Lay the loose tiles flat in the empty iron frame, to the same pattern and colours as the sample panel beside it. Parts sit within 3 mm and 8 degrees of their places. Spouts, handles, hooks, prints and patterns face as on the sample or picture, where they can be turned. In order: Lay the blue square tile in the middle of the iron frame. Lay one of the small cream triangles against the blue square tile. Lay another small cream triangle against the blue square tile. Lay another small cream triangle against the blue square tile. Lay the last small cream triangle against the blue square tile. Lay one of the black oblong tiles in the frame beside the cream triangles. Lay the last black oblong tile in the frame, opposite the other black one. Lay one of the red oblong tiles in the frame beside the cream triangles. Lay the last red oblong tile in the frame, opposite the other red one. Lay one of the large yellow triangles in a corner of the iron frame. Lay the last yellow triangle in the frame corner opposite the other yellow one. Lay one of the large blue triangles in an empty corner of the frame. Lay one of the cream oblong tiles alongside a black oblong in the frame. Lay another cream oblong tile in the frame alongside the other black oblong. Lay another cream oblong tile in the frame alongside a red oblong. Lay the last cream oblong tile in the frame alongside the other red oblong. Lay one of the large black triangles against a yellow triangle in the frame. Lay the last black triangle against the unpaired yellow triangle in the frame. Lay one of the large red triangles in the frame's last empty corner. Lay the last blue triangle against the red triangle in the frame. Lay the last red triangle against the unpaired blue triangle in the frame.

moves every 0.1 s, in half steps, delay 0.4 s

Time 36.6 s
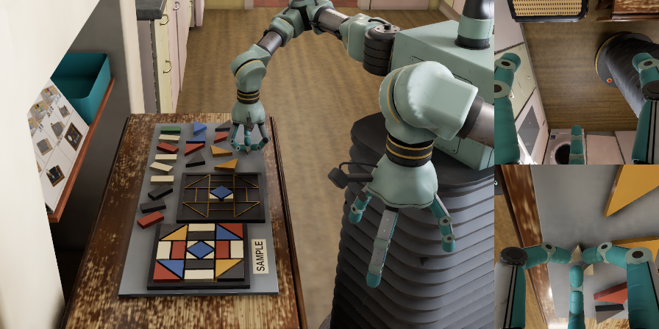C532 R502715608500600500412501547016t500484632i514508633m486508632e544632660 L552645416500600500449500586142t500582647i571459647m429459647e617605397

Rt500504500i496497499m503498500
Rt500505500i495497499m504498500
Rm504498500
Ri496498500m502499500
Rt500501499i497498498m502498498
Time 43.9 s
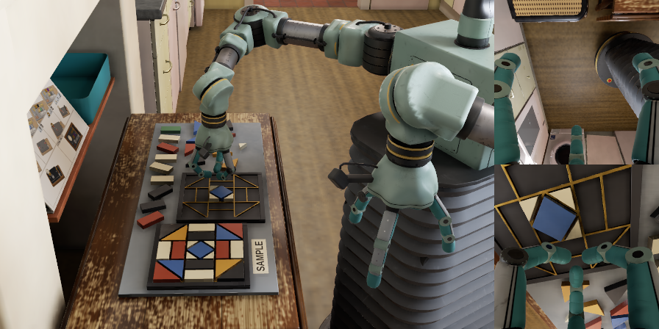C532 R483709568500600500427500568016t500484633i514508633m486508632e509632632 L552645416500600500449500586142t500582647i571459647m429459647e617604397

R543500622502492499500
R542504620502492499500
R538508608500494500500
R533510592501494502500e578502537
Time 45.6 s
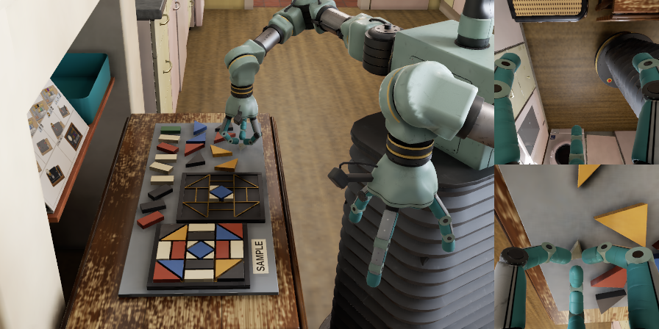C532 R498714615500600500419500559016t500484633i514508633m486508632e546632660 L552645416500600500449500586142t500582647i571459647m429459647e617604397

hold
hold
R502498499
Rt500504500i496498500m503498500
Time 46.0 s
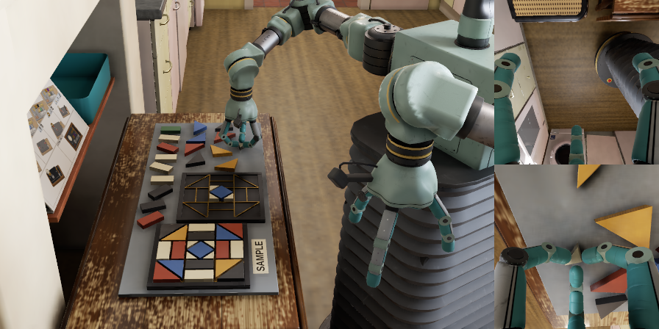C532 R498716615500600500419500559016t500484633i514508633m486508632e546632660 L552645416500600500449500586142t500582647i571459647m429459647e617604397

Rt500505500m504498500
Rt500505500i496498500m504498500
Rm504498500
Rt500502498i497498498m503499498
Rt500503497i495497496m505497496
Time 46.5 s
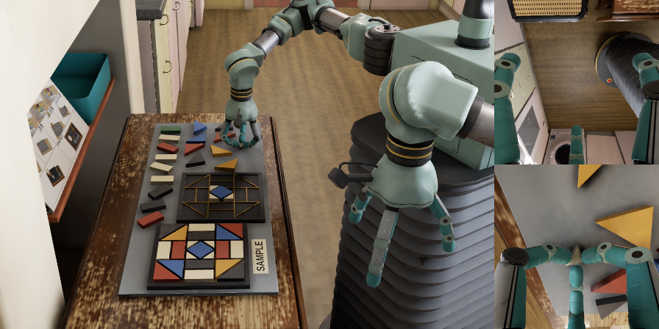C532 R498716615500600500419500559011t500487633i512507633m488507632e546632660 L552645416500600500449500586142t500582647i571459647m429459647e617604397

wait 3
R503492500
R503486500
R502478499
R501472492500504500500
R499468478500516500500
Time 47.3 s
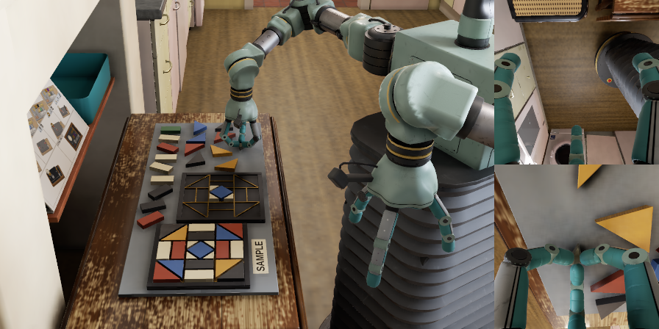C532 R498716615500600500419500559010t500487633i511507633m489507633e546632660 L552645416500600500449500586142t500582647i571459647m429459647e617605397

R498466462500532500500
R494466440500552500500
R492468420500568500500
R490474407500580500500
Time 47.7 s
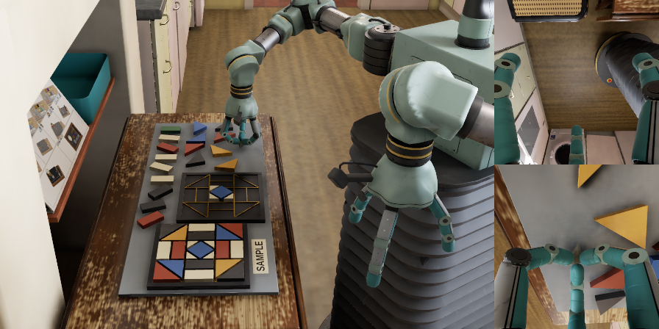C532 R498712614500600500420500560010t500487633i511507633m489507633e546631660 L552645416500600500449500586142t500582647i571459647m429459647e617604397

R490484399500586500500
R491492398500588500500i496496497m503496497
R491496398500588500500
R491498398500588500500e410498429
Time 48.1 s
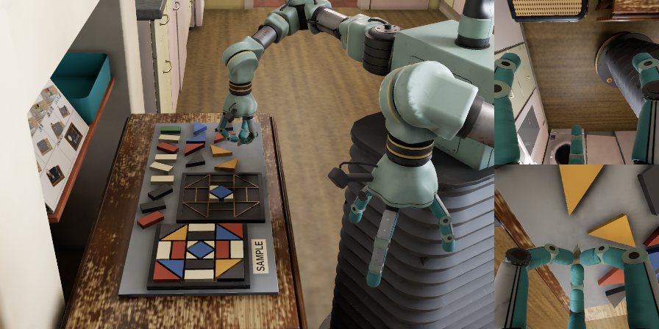C532 R496707603500600500443500582010t500487633i511507633m489507633e537631656 L552645416500600500449500586142t500582647i571459647m429459647e617604397

R488498398500590500500e414496424
R488500398500590500500
R491504401500588500500
R494510409498580501500
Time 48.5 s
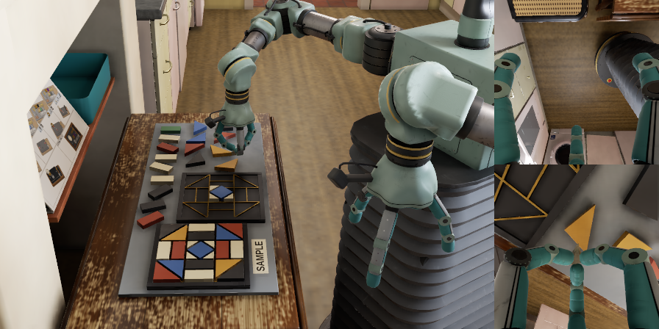C532 R494706585500600500493500600010t500487633i511507633m489507632e522632646 L552645416500600500449500586142t500582647i571459647m429459647e617604397

R494512423498568501500
R496512446498548501500
R498510467500530500500
R500506486500514500500
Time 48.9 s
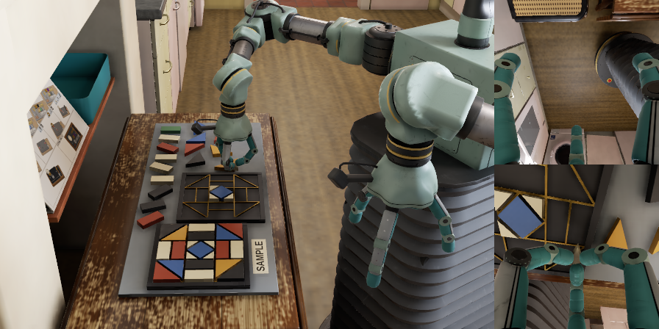C532 R492707567500600500546499589010t500487633i511507633m489507632e509632631 L552645416500600500449500586142t500582647i571459647m429459647e617604397

hold
hold
hold
R503500500
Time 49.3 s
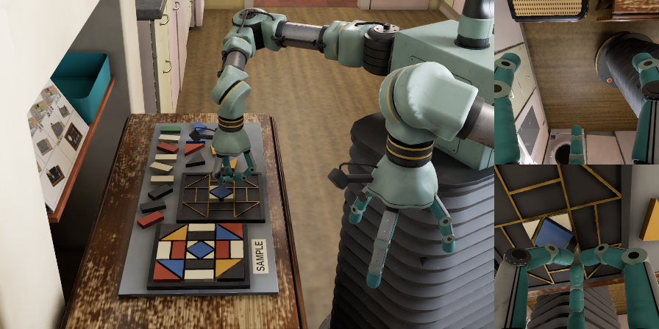C532 R491709557500600500569500572010t500487633i511507633m489507632e504635625 L552645416500600500449500586142t500582647i571459647m429459647e617604397

R502506499
R500512500500502500500
R500514500
R500512500
R502508499i497496497m502496497
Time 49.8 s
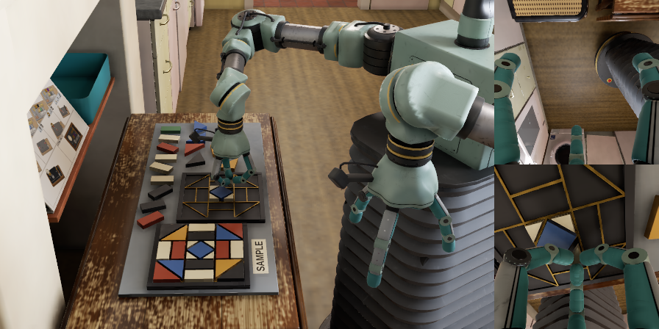C532 R491710557500600500570500572010t500487633i511507633m489507632e504635624 L552645416500600500449500586142t500582647i571459647m429459647e617604397

R503504500
hold
hold
hold
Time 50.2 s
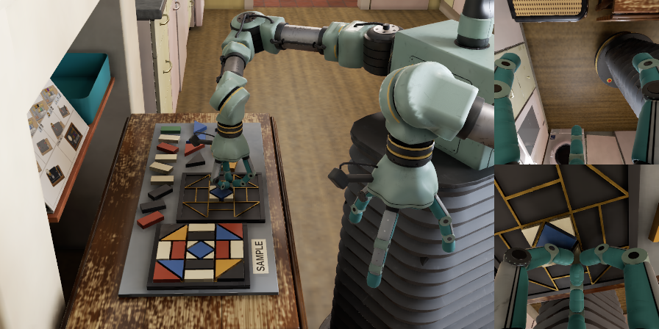C532 R491713557500600500570500571010t500487633i511507633m489507632e504636624 L552645416500600500449500586142t500582647i571459647m429459647e617604397

Rt500503498i498497498m502498498
Rt500501499i499499499m501499499
Rt500499500i501500500m499500500
Rt500498500i502501500m498501500
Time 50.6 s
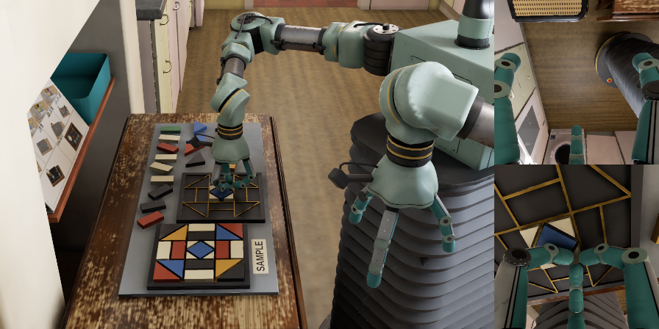C532 R491713557500600500570500571010t500487633i511506632m488506632e504636624 L552645416500600500449500586142t500582647i571459647m429459647e617604397

Rt500496500i504502500m496502500
Rt500491499i508505500m492505500
Rt500486500i512507500m489507500
Rt500489501m490507501
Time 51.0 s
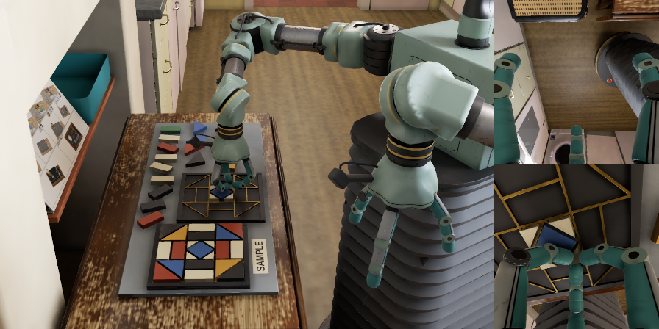C532 R491713557500600500570500571010t500486633i511506632m488506632e504636624 L552645416500600500449500586142t500582647i571459647m429459647e617604397

Rt500494500
hold
Ri501501500
hold
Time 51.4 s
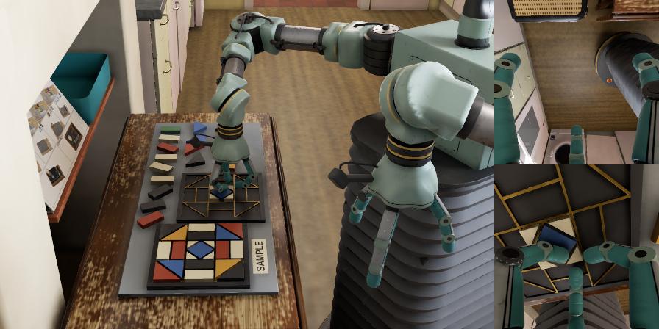C532 R491713557500600500570500571032t500475633i520511632m480511632e504636624 L552645416500600500449500586142t500582647i571459647m429459647e617604397

hold
R500490500
R495480496
R479474491500498500500
R458476483500496500500
R431484473500496500500
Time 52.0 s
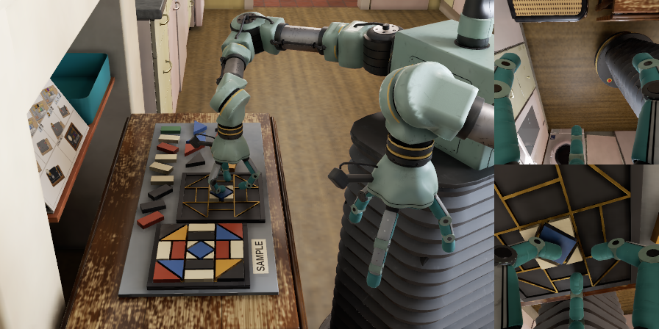C532 R491713557500600500570500571041t500471633i524514632m475514633e504636624 L552645416500600500449500586142t500582647i571459647m429459647e617604397

R408492465500494500500
R393496456500494500500
R384498455501492502500
R383500453500492503500
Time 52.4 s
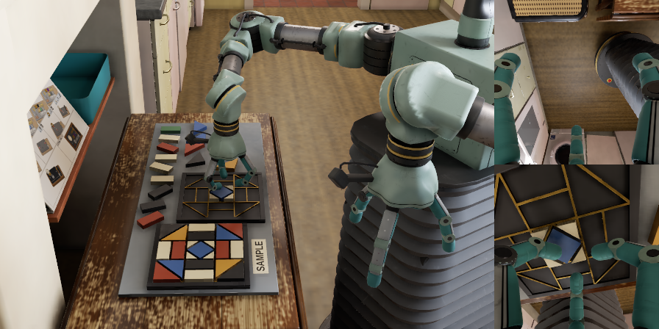C532 R488710556500600500570500572041t500471633i524514632m475514633e503635623 L552645416500600500449500586142t500582647i571459647m429459647e617604397

R384502455500492503500
R395506460
R411510465500496503500
R438512475500496503500
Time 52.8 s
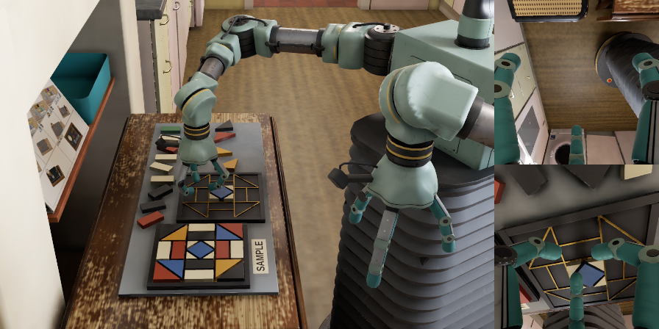C532 R467709547501600500566499575041t500471633i524514632m475514633e496635607 L552645416500600500449500586142t500582647i571459647m429459647e617604397

R462510485
R484504494
hold
R501498502
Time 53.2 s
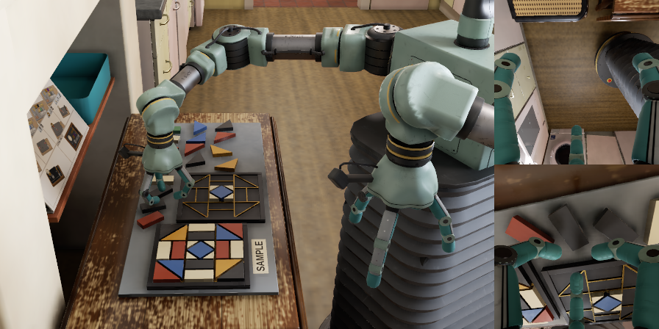C532 R449711540501600500564500577041t500471633i524514632m475514633e492637592 L552645416500600500449500586142t500582647i571459647m429459647e617604397

R504498502500500500500
hold
R501498502
R501506502
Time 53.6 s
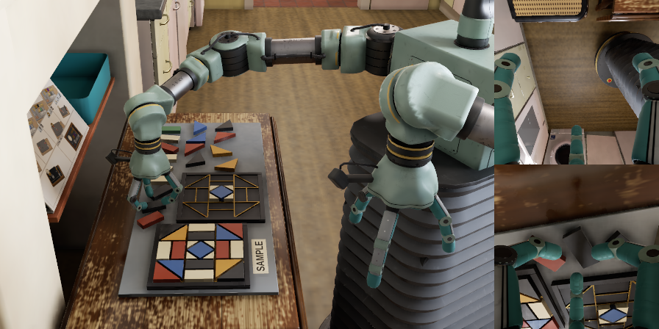C532 R445712539500600500563500578041t500471633i524514632m475514633e492637590 L552645416500600500449500586142t500582647i571459647m429459647e618604397

R502512503
R504516502
R504512502
R503508500
R503504500
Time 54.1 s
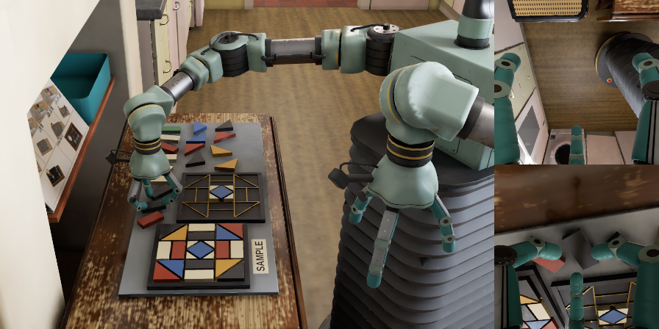C532 R445714539500600500563500578041t500471633i524514632m475514633e492638590 L552645416500600500449500586142t500582647i571459647m429459647e618604397

hold
hold
hold
Rt500506500i496498500m504498500
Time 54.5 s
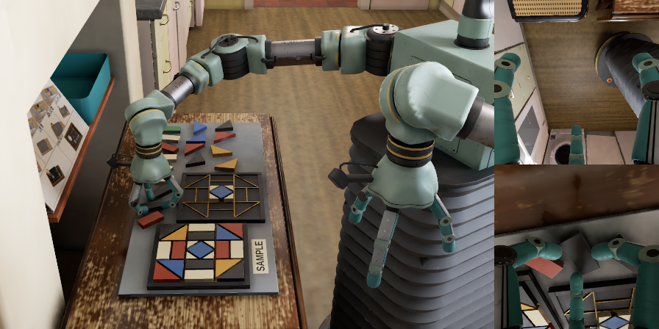C532 R445716539500600500563500578041t500471633i524514632m475514633e492639590 L552645416500600500449500586142t500582647i571459647m429459647e618604397

hold
Ri496498500m504498500
Rt500498500i500499500m504497500
Rm505497500
hold
Ri500500499m505498500
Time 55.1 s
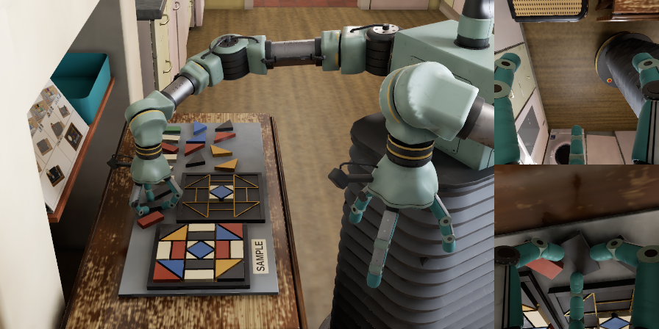C532 R445716539500600500563500578035t500476633i523513633m478513633e492639590 L552645416500600500449500586142t500582647i571459647m429459647e618604397

Rt500501499i498500499m502500499
Rt500503498i495498498m504499497
Rt500504498i494497497m505498496
hold
